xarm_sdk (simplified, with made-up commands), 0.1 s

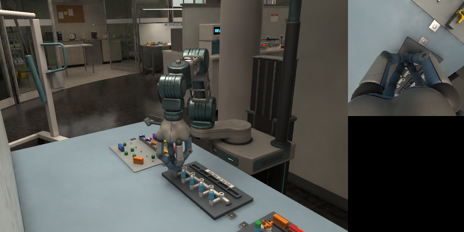R 525 211 60, 0 0 -100, -98 21 0, 7, tips 0 -13 157, 13 0 157, 0 13 158, -13 0 157. Base. Camera 928 916 502, -47 -82 -32, -86 51 -3
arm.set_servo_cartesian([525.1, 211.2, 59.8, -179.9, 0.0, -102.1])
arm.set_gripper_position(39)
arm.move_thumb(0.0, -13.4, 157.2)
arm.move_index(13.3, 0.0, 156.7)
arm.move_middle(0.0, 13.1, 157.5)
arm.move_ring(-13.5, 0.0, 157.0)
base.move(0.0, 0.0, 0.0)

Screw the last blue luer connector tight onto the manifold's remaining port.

arm.set_servo_cartesian([523.6, 211.2, 59.1, -179.9, 0.0, -102.1])
arm.set_gripper_position(0)
arm.move_thumb(0.0, -0.5, 150.3)
arm.move_index(-5.4, 0.0, 146.0)
arm.move_middle(0.0, -7.9, 145.6)
arm.move_ring(4.1, 0.0, 146.9)
